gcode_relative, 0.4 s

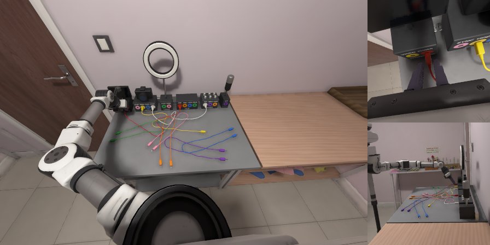R 908 335 860, 53 0 -85, -1 -100 0, 23. Base. Camera 249 -7 1414, 67 -6 -74, -9 -100 0

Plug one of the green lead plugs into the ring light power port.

G91 G1 X-24.3 Y-1.4 Z17.0 A0.1 B-0.1 C15.5 S25.8
